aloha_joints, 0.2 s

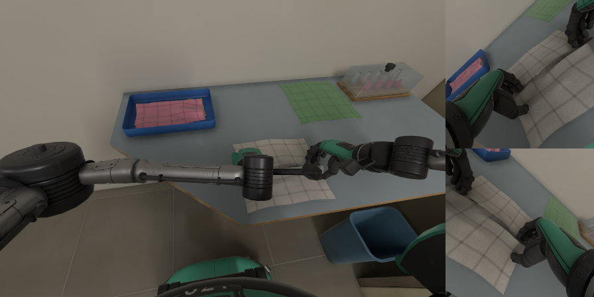R joints 29 108 -59 134 39 -22 61, 361 -334 16, -1 8 -100, 99 13 0, 38, tips 15 21 125, 21 73 125, 4 73 125, -13 73 122, -27 75 109. L joints 70 8 -93 110 25 -91 95, 361 -140 18, -1 -8 -100, -99 14 -1, 38, tips 15 -20 124, 21 -74 125, 4 -73 125, -12 -74 121, -28 -76 109. Torso joints 246. Base. Head -9 46. Camera 131 -12 470, 60 -10 -80, -15 -99 2
[1.223, 0.139, -1.632, 1.923, 0.433, -1.583, 1.652, 0.40, 0.015, -0.020, 0.124, 0.021, -0.074, 0.125, 0.004, -0.073, 0.125, -0.012, -0.074, 0.121, -0.028, -0.076, 0.109, 0.509, 1.884, -1.025, 2.338, 0.681, -0.389, 1.071, 0.39, 0.015, 0.021, 0.125, 0.021, 0.073, 0.125, 0.004, 0.073, 0.125, -0.013, 0.073, 0.122, -0.027, 0.075, 0.109, 0.246, 0.000, 0.000, 0.000, -0.150, 0.801]

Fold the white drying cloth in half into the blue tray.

[1.232, 0.138, -1.643, 1.924, 0.439, -1.580, 1.665, 0.32, 0.015, -0.028, 0.123, 0.021, -0.070, 0.125, 0.004, -0.072, 0.125, -0.012, -0.069, 0.121, -0.028, -0.072, 0.109, 0.511, 1.884, -1.032, 2.338, 0.674, -0.386, 1.075, 0.30, 0.016, 0.029, 0.123, 0.021, 0.069, 0.125, 0.004, 0.071, 0.125, -0.013, 0.067, 0.122, -0.027, 0.069, 0.109, 0.247, 0.000, 0.000, 0.000, -0.153, 0.801]
